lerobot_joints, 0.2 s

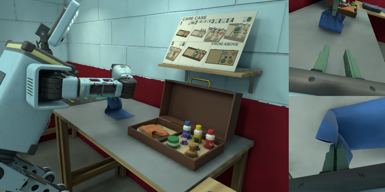R joints 114 18 -77 87 -94 91 69, 544 -21 100, 1 18 -98, -2 -98 -18, 3. L joints 108 78 -94 101 -15 57 -98, 477 281 123, 12 -95 -28, -99 -12 -1, 31. Torso joints 354. Base. Camera -248 -1131 477, 67 70 -25, 72 -69 3
{"right_j1.pos": 113.8, "right_j2.pos": 17.9, "right_j3.pos": -76.9, "right_j4.pos": 86.7, "right_j5.pos": -93.9, "right_j6.pos": 90.5, "right_j7.pos": 69.1, "right_grip.pos": 3, "left_j1.pos": 108.5, "left_j2.pos": 78.1, "left_j3.pos": -93.6, "left_j4.pos": 101.0, "left_j5.pos": -15.4, "left_j6.pos": 56.8, "left_j7.pos": -98.2, "left_grip.pos": 28, "t1.pos": 354.3, "forward.pos": 0.0, "left.pos": 0.0, "turn_left.pos": 0.0}

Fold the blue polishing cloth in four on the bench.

{"right_j1.pos": 111.3, "right_j2.pos": 23.1, "right_j3.pos": -74.9, "right_j4.pos": 90.4, "right_j5.pos": -93.1, "right_j6.pos": 87.6, "right_j7.pos": 67.2, "right_grip.pos": 2, "left_j1.pos": 108.5, "left_j2.pos": 78.1, "left_j3.pos": -93.6, "left_j4.pos": 101.0, "left_j5.pos": -15.5, "left_j6.pos": 56.8, "left_j7.pos": -98.1, "left_grip.pos": 28, "t1.pos": 354.3, "forward.pos": 0.0, "left.pos": 0.0, "turn_left.pos": 0.0}
